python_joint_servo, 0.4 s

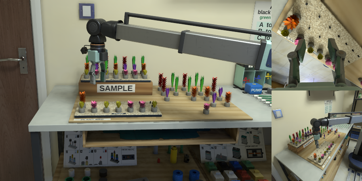R joints 29 95 242 243 0 -95 16, 872 -460 146, 0 0 -100, -70 -71 0, 49. Torso joints 658. Base. Camera 836 690 445, -11 -95 -29, -99 11 3
arm.servo_j([0.510, 1.661, 0.242, 0.243, -0.002, -1.661, 0.272])
arm.gripper.move(0.049)
torso.move(0.658)
base.move(0.000, 0.000, 0.000)

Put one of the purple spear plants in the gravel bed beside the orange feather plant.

arm.servo_j([0.612, 1.664, 0.203, 0.204, -0.003, -1.666, 0.170])
